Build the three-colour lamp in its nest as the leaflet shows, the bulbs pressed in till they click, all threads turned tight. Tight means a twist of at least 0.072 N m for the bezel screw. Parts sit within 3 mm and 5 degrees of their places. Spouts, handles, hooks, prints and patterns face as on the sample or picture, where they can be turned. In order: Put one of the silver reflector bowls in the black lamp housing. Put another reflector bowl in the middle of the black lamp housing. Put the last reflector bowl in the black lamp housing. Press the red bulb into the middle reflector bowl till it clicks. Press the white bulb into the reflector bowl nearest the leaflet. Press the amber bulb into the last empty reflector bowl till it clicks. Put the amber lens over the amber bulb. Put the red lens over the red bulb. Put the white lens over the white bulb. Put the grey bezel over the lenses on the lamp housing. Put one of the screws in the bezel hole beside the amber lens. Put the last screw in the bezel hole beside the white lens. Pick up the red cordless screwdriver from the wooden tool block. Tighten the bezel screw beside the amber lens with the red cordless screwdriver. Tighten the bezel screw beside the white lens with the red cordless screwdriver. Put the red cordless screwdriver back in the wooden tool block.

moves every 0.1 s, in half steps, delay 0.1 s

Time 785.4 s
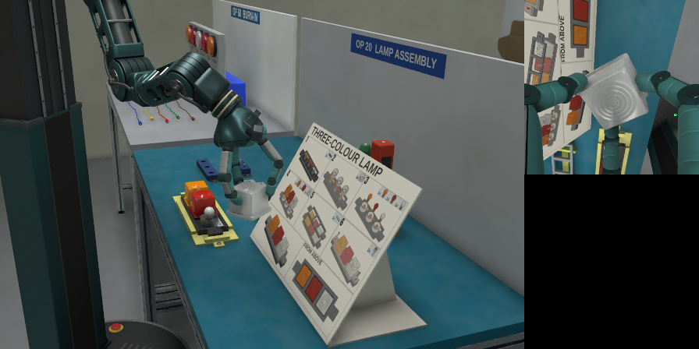C521 R493601502517598488401517501058t500462652i531518652m467519652e426563563

R457516611503458502500i480490493m520486492
R455518610503458502500i480491493m520486492
R455522610502458501500i480491493m520486492
R455526610502458501500i480491493m520486492
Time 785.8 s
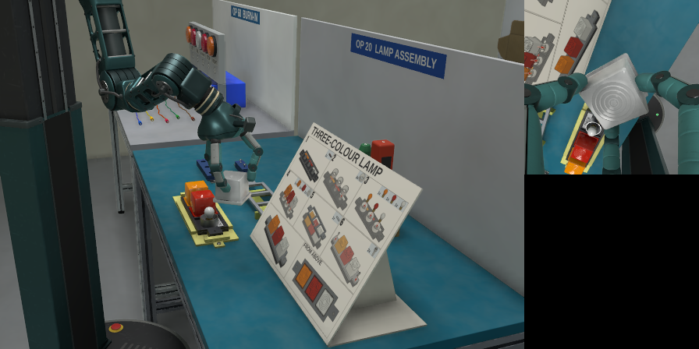C521 R483604526519598495406516471058t500462652i531518652m467519652e416570576

R456530608502458504500i480491493m520486492
R459534607502458504500i480491493m520486492
R460542603502458501500i480491493m520486492
R463550595502460501500i480491493m520486492
